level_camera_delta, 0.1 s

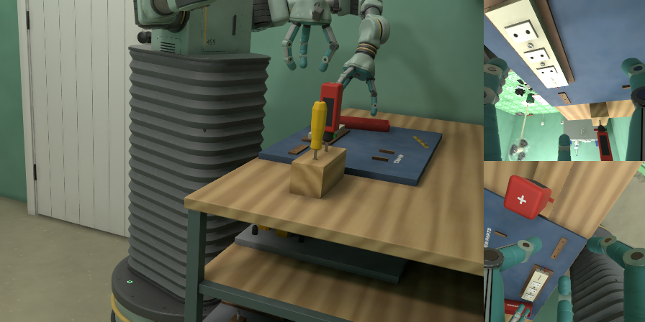R 157 120 1289, 0 100 0, -89 0 46, 63, tips 0 -40 147, 34 20 146, -35 20 147. L 325 253 1600, -32 86 -39, 94 25 -23, 142, tips 0 82 147, 71 -41 147, -71 -41 146. Base. Camera 1180, 2 27 96, 100 -6 0

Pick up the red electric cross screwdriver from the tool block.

R533493461500498500501t500500499i499500500m500500500 L500500500501500500500t500500500i500500500m500500500 B500500500
